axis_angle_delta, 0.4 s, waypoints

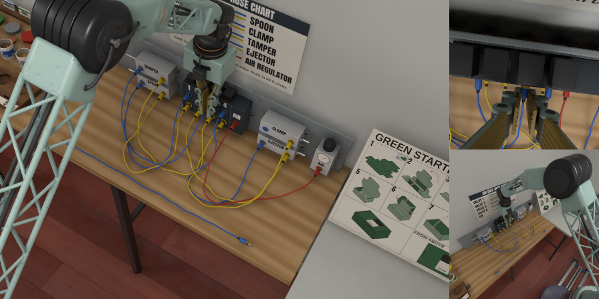R 893 -96 964, -1 0 -100, -10 -100 0, 11. Base. Camera 33 -484 2098, 54 20 -82, 42 -91 5

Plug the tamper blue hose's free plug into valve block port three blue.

position: 1.2 -0.1 0.0; rotation: -0.05 -1.00 0.08 0.6; gripper: 0.0
base: 0.0 0.0 0.0
